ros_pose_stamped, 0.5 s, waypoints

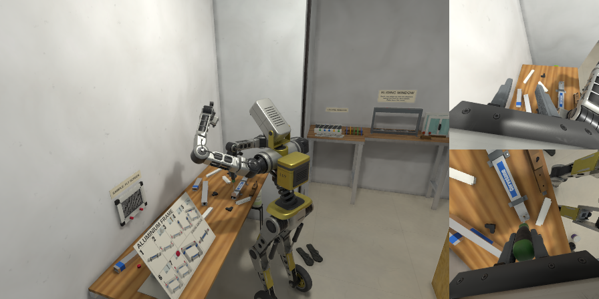R 333 131 187, 0 0 -100, -94 -33 0, 28. L 471 192 540, 65 -45 -62, -75 -54 -39, 48. Base. Camera -946 1119 1061, 74 -54 -39, -61 -79 -6
right_pose: {position: {x: 0.3329, y: 0.1306, z: 0.1872}, orientation: {x: -0.816, y: 0.578, z: -0.002, w: 0.000}}
right_gripper: {position: 0.0282}
left_pose: {position: {x: 0.4712, y: 0.1916, z: 0.5398}, orientation: {x: 0.759, y: -0.482, z: 0.438, w: 0.020}}
left_gripper: {position: 0.0478}
base: {forward: 0.0000, left: 0.0000, turn_left: 0.000}

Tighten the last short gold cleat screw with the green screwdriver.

right_pose: {position: {x: 0.3329, y: 0.1306, z: 0.1927}, orientation: {x: -0.876, y: 0.481, z: -0.002, w: 0.000}}
right_gripper: {position: 0.0000}
left_pose: {position: {x: 0.4718, y: 0.1916, z: 0.5399}, orientation: {x: 0.759, y: -0.482, z: 0.438, w: 0.020}}
